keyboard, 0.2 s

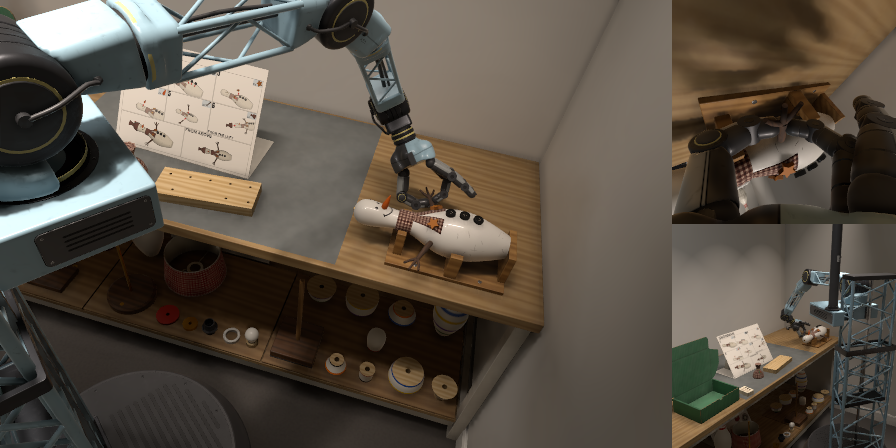R 336 882 961, 49 70 -52, 85 -52 10, 4, tips 0 -17 157, 30 98 175, 0 11 159, -30 99 175. Base. Camera 961, 7 71 70, 100 -10 0

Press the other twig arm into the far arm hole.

> d1 r1 s4 x4
